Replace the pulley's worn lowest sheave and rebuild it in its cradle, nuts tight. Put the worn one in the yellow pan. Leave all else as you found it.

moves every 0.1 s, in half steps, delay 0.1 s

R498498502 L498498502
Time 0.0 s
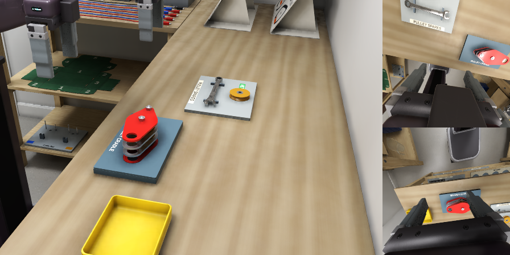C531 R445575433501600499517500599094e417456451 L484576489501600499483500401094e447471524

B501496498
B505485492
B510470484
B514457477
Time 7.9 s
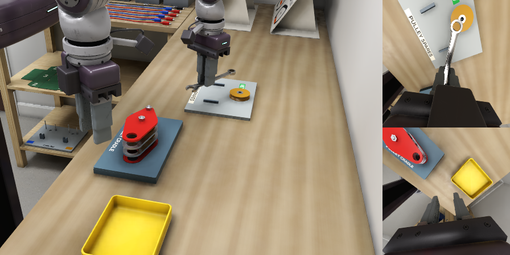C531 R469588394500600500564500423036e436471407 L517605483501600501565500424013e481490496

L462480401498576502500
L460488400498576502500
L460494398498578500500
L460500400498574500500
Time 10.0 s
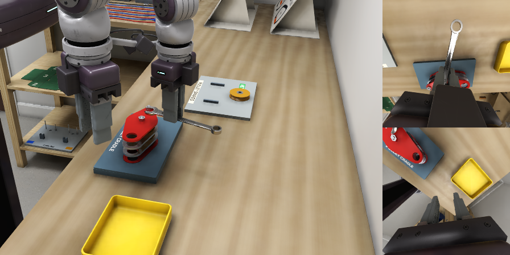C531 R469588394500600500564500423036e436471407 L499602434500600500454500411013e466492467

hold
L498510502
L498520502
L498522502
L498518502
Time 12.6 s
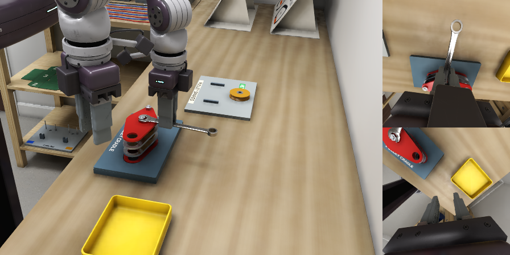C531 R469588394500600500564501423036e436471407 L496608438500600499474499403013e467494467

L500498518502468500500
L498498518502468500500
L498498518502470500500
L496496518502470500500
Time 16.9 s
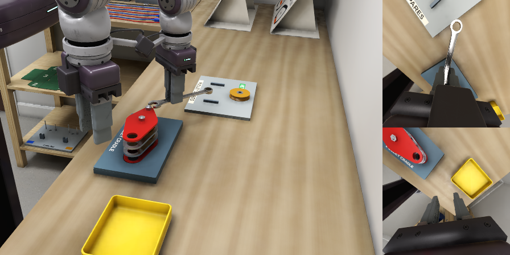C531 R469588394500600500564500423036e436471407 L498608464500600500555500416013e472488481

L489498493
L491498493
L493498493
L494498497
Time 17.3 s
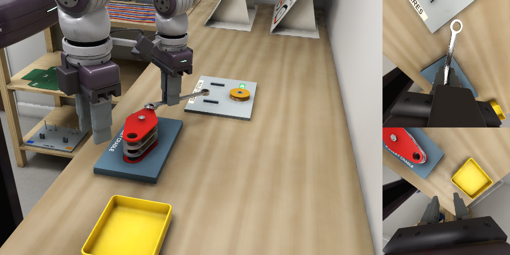C531 R469588394500600500564500423036e436471407 L496608462500600500555500416013e471488480

hold
hold
hold
hold
L496498503500492498500
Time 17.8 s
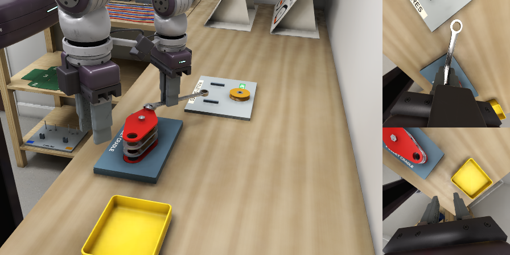C531 R469588394500600500564500423036e436471407 L496608461500600500555500416013e470488479

L493498507500484498500
L491498509500478500500
L491498511500474500500
L488498513502472500500
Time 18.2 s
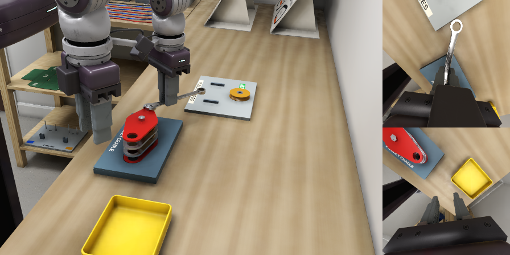C531 R469588394500600500564500423036e436471407 L495608462501600500563499422013e470488480

L489498511502472502500
Re500502500 L487498510502470502500e504494499
L487498510500470500500
L487498508500472500500
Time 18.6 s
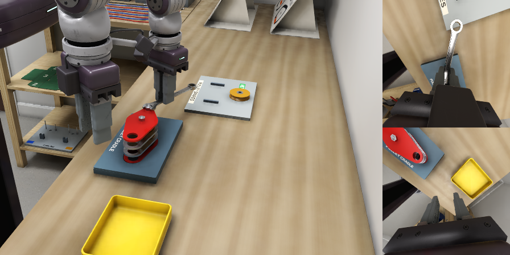C531 R469588394500600500564501423036e436471407 L493608464500600500578500437013e470487480

L487498508502472502500
L485496508502472502500
L485498508500472500500
L485498506500472500500
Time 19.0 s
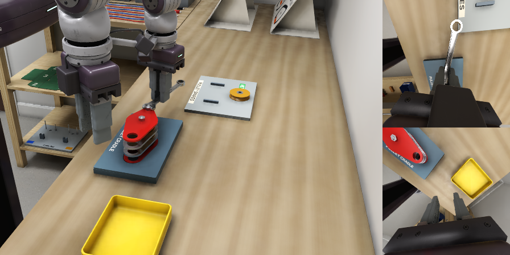C531 R469588394500600500564500423036e436471407 L490608466500600500590500456013e469486480

L485498506502472500500
L485498504502472500500
L485498504500474500500
L494498503500490500500
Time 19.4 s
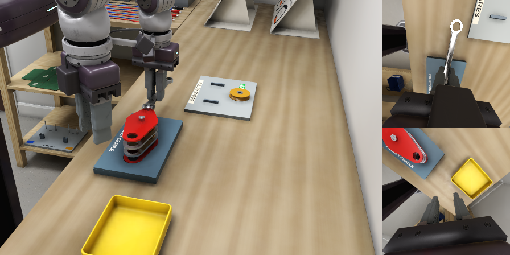C531 R469588394500600500564500423036e436471407 L487608467500600501597500476013e468485480

L500498502500504502500
L501498508
L498498514500504500500
L498498518
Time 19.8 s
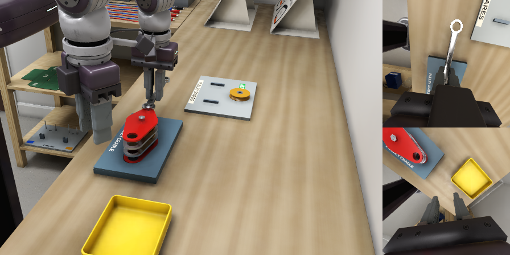C531 R469588394500600500564500423036e436471407 L487608467499600501598501478013e468485480

L498496518500500498500
L498488516
L499480512
L497476508
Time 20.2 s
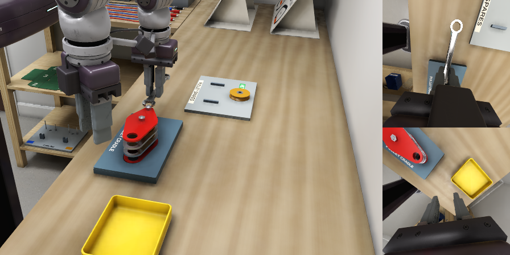C531 R469588394500600500564500423036e436471407 L487607471500600500598500478013e468483482

L498476504
L500484502
hold
hold
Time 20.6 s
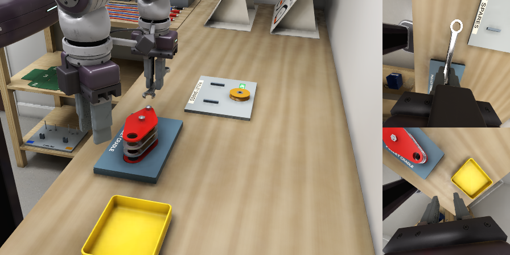C531 R469588394500600500564500423036e436471407 L487603472500600501598500478013e467480484

hold
R502502516 L511498511
R508506535498502500500 L525498523
R513512556498506500500 L544498538
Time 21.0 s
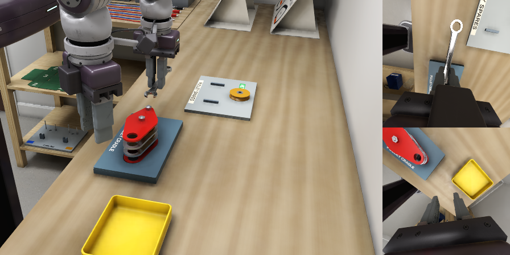C531 R469589396500600500564500423036e436471408 L488603473500600501597500478013e467480485

R519516575500506500500 L560500552
R523518592500508500500 L573502563500500500500
R526520600500510500500 L580504568
R527522604500510500500 L582514571
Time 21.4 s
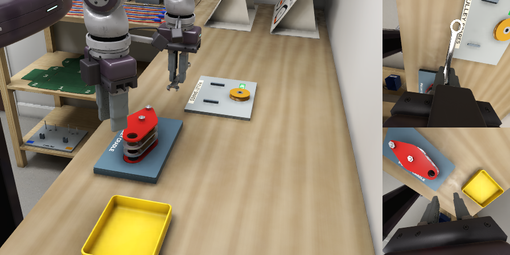C531 R474592413499600499560500420036e441473417 L502603484500600500598500478013e474482493

R526522602502510500500 L578524568
R523520593502510498500 L571528561500500498500
R520518579502508498500 L560528552
R515512560 L544522538
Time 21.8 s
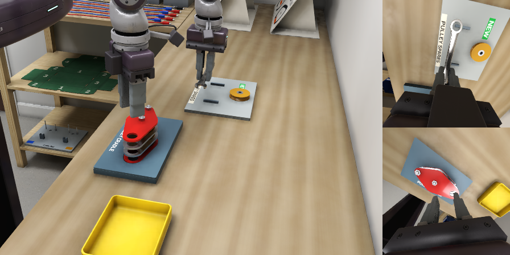C531 R480597434499600499554500416036e446478430 L519608498499600500598501478013e483490504

R509508539502502498500 L527516524
R504502519 L513506510
hold
hold
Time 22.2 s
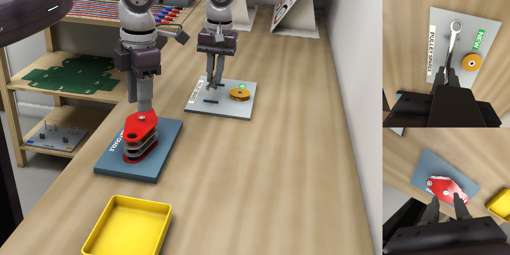C531 R482599441500600500552500415036e447481436 L524612503500600500598500478013e487496508

hold
hold
hold
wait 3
R496498498 L497496496
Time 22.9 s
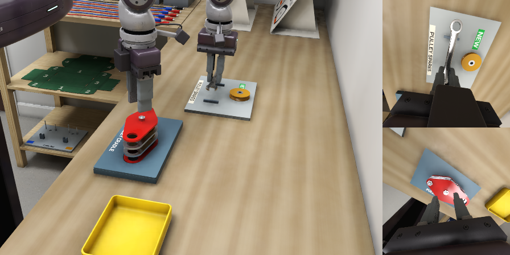C531 R482599441500600500552500415036e447481436 L524612503500600500598500478013e487496508

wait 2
L496498500
hold
R498500500500500500488 L498500500
R500510500 L498508500
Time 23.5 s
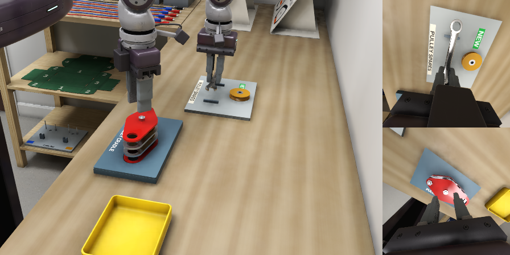C531 R482599441500600500552500415036e447481436 L524612502500600500598500478013e487495507

R502522502 L496520501
R502528502 L496532501
R502528502 L498534502
R500524500 L498530500
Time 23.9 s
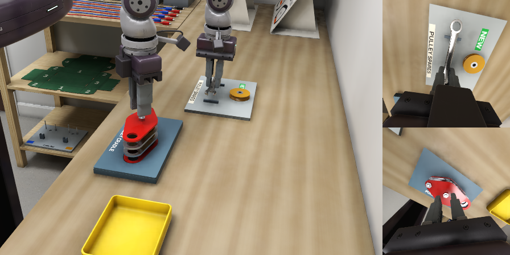C531 R482603441500600500552500415024e450484436 L524616503500600500598500478013e488499507

R498518500 L498522500
R498508500 L496514500
R496502500 L496508500
hold
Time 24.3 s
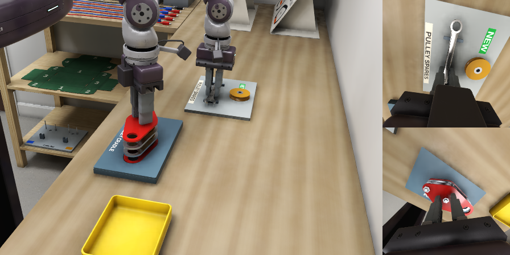C531 R483607442500600500552500415024e451488437 L524622503500600500598500478013e489504507

hold
hold
R498498498500494500476 L496500498500500500527
R498498498500484500500
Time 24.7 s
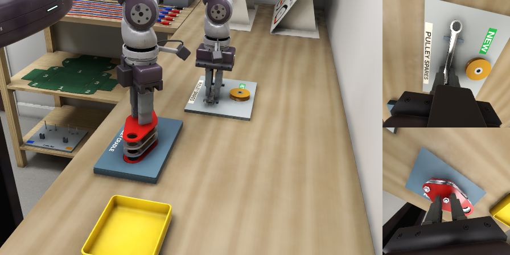C531 R483607442500600500552500415024e451488437 L524622503500600500598500478013e490504507

R498498500500466500500 L498498500
R498498500500442500500 L498494500
R498498500500414500500 L498488500
R498498500502392500500 L498482500500504500500
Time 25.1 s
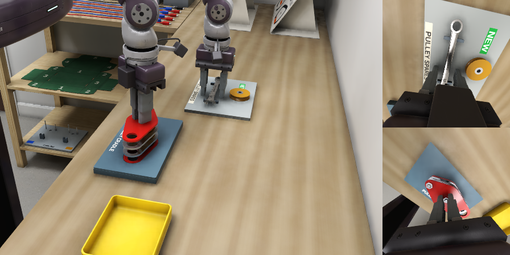C531 R483607441500600500572500431012e451488437 L524622503500600500598500478040e489504507

R498498500502380500500 L498472500500524500500
R498498500502380500500 L498464500500546500500
R498498500502380500500 L492450499500570500500
R498498500502380500500 L482440500500586500500
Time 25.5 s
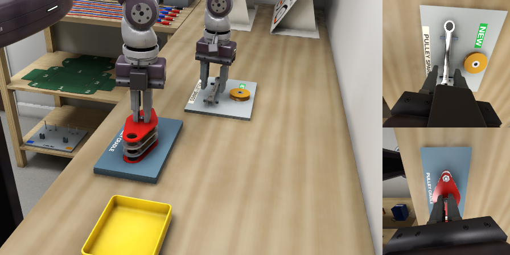C531 R483607441500600499600500507012e451488437 L524617503501600500592500461040e488500507

R496498500502378500500 L462440501500592502500
R496498500502378502500 L443446505500594502500
R496498500502378502500 L431456506500596502500
R496498500502378500500 L427464505500596502500
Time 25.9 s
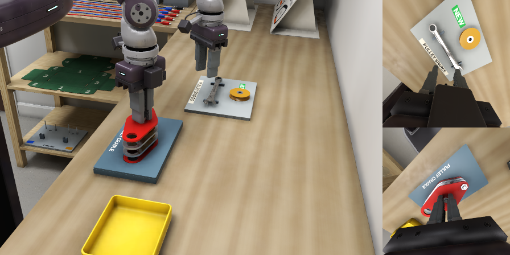C531 R483607441501600499557500582012e451488437 L517605503501600500550500413040e482487508

R496498500502378500500 L433472504500594502500
R498498500502380500500 L445478503498590502500
R498498498502380500500 L461484503498578502500
R498498498502380500500 L473490503500560500500
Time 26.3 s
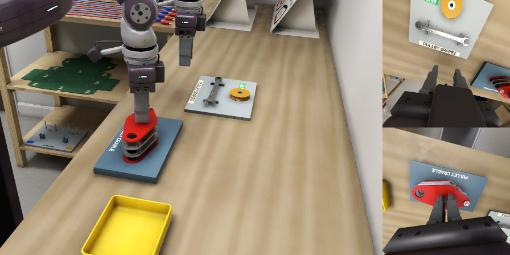C531 R483607442501600500471500596012e451488437 L503599504500600500482500402040e475478509

R498498500502382500500 L486494500502534500500
R498498500502380500500e508498501 Le496500498
R498498500502380500500
R498498500502380500500
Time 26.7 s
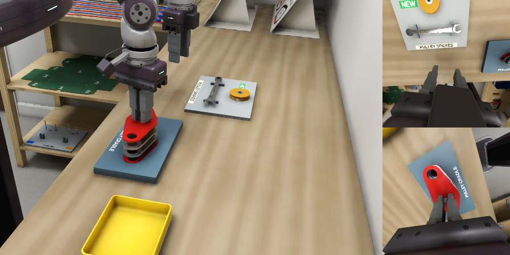C531 R483607442500600500407500538012e451488437 L500598505500600500455500411040e473477509

R498498500502378500500
R498498500502378500500
R498498500502378500500
R498498500502378500500
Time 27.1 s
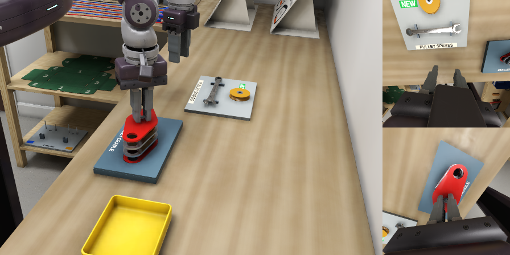C531 R483607442500600500412500452012e452487437 L500598505500600500455500411040e473477509

R498498500502380500500
R498498500502386500500
R498498500502428500500
hold
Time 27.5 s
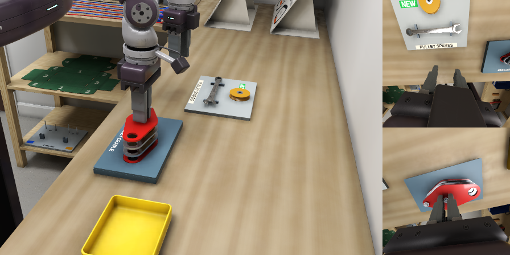C531 R483607442499600500481500402012e452488437 L500598505500600500455500411040e473477509

R498498500500496500500
hold
hold
R498498498500506500510
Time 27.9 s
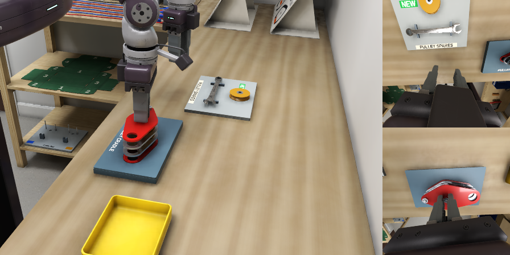C531 R483607442499600500492500400012e452488437 L500598505500600500455500411040e473477509

R498498498500514500500
R498500500500536500500
R496500500500558500500
R496498500498586500500
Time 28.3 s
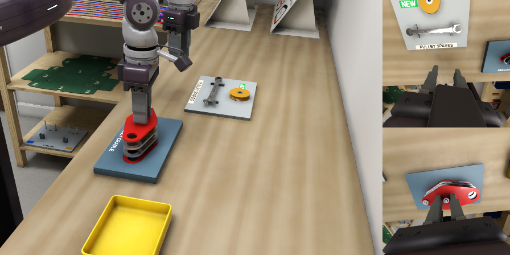C531 R483607441499600500479500402022e452488437 L500598505500600500455500411040e473477509

R498498500498608500500
R498498500498620500500
R498498500498620500500
R496498500498620500500
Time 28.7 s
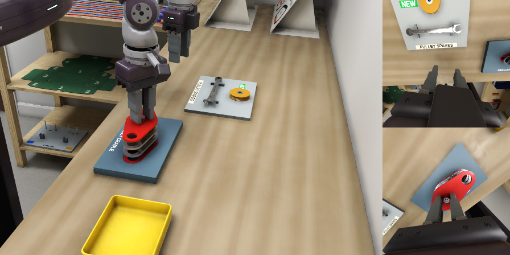C531 R483607442500600500419500442022e452488437 L500598505500600500455500411040e473477509

R496500500500620500500
R498500498500622498500
R498498498498622500500
R498498500498622500500
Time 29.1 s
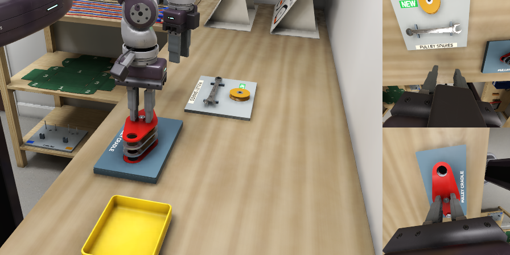C531 R483607442500600501404500527022e451488437 L500598505500600500455500411040e473477509

R498498500498622500500
R498498500500620500500
R498498500500622500500
R496498498500620500500
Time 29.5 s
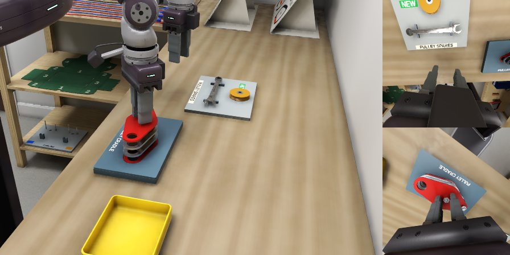C531 R483607442500600500462500592022e451488437 L500598505500600500455500411040e473477509

R496498498498622500500
R498498500498624500500
R498498500500622500500
R498500500500620500500
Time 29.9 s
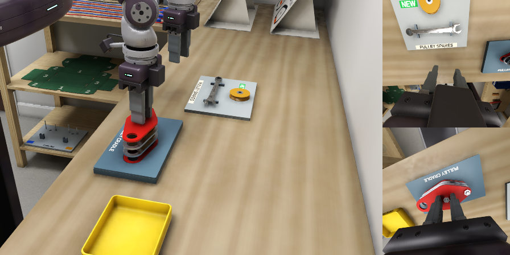C531 R483607441500600499549501587022e451488437 L500598505500600500455500411040e473477509

R498500500498622500500
R498498500498624500500
R498498500498622498500
R496498500498620498500
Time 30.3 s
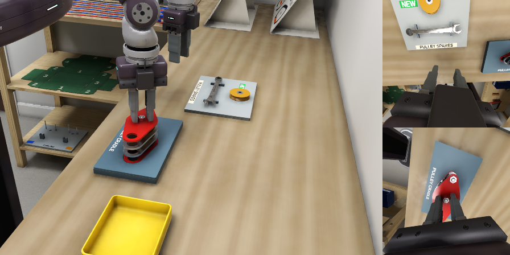C531 R483607442499600499599501516022e451488437 L500598505500600500455500411040e473477509

R496498500500614500500
R498498498500572500500
R498498498500526500500
R498498500
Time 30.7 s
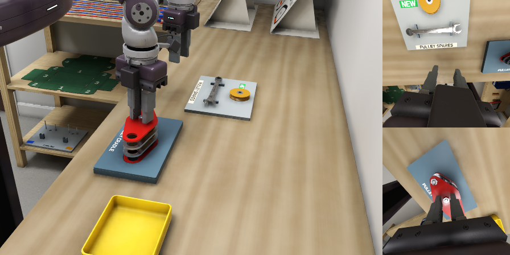C531 R483607441499600500583500445022e451488437 L500598505500600500455500411040e473477509

hold
hold
hold
R498500500500494500478
R498500500500486500500
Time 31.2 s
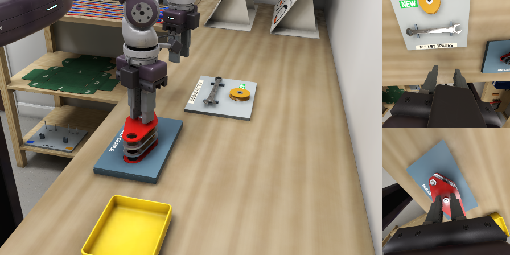C531 R483607441499600500583501444022e451488437 L500598505500600500455500411040e473477509

R498498500500466498500
R498498500500442498500
R498498498502412500500
R498498498502390500500
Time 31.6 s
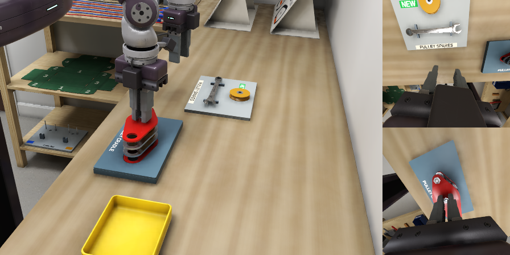C531 R483607442500600500594500466012e451488437 L500598505500600500455500411040e473477509

R498498498502382500500
R498498500500380500500
R498498500502380500500
R498498500502378500500
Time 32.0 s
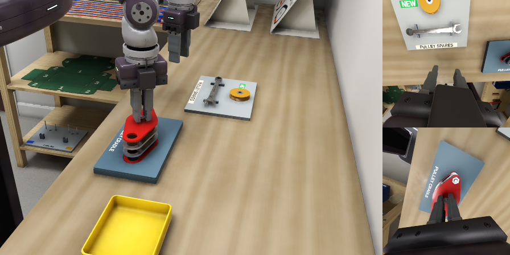C531 R483607442500600499588500547012e451488437 L500598505500600500455500411040e473477509

R498498498502376500500
R498498498502378500500
R498498498502380500500
R498498500502378500500
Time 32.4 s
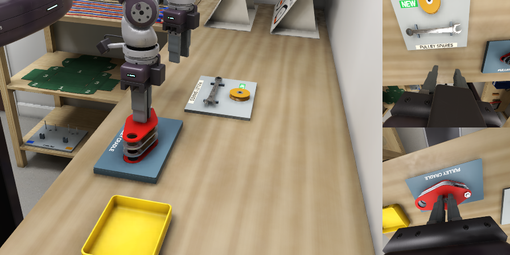C531 R483607442500600500518501598012e451488437 L500598505500600500455500411040e473477509

R498498500502378500500
R498498500502378500500
R498498500502378500500
R496498500502380500500
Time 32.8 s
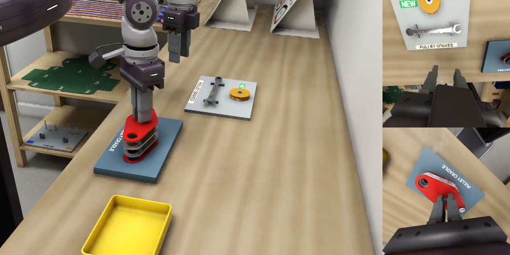C531 R483607442500600499434501575012e451488437 L500598505500600500455500411040e473477509

R496498500502380500500
R496498500502378500500
R496498500502378502500
R496498500502380502500
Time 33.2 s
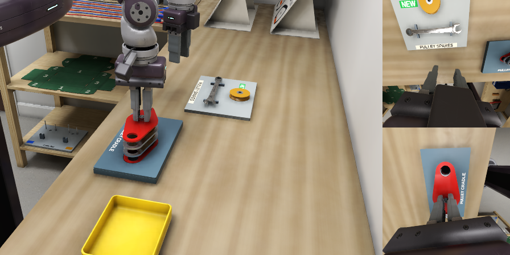C531 R483607442501600500400501495012e451488437 L500598505500600500455500411040e473477509

R496498500502380500500
R496498500502378500500
R498498500502378500500
R498498500502386500500
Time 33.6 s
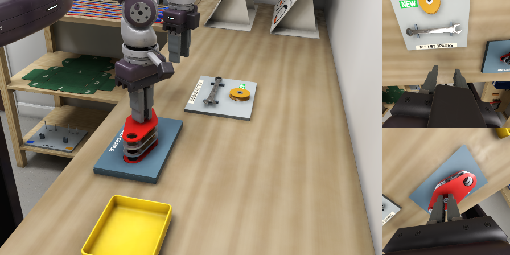C531 R483607442500600500441500419012e450488437 L500598505500600500455500411040e473477509

R498498500500430500500
R498498500500472500500
hold
hold
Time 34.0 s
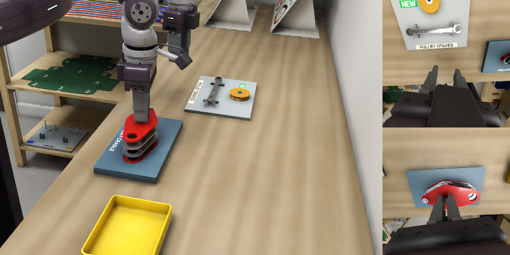C531 R483607442500600500493500400012e450488437 L500598505500600500455500411040e473477509

R498498498500506500510
R498498498500516500500
R498498500500536500500
R498498500500558500500
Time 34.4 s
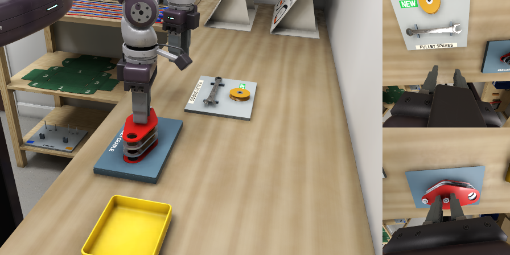C531 R483607441500600500488500401022e450488437 L500598505500600500455500411040e473477509

R496498500500586500500
R496498500500608500500
R498500500498620500500
R498500500498624500500
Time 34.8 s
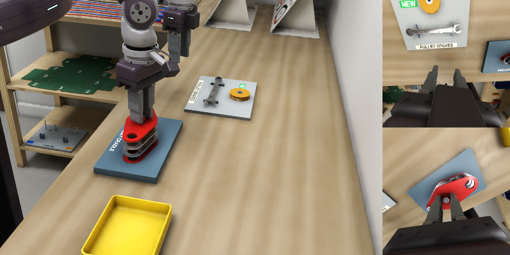C531 R483607442500600501434500425022e450488436 L500598505500600500455500411040e473477509

R498498500500622500500
R498498498500622500500
R498498498498620500500
R498498500498622500500
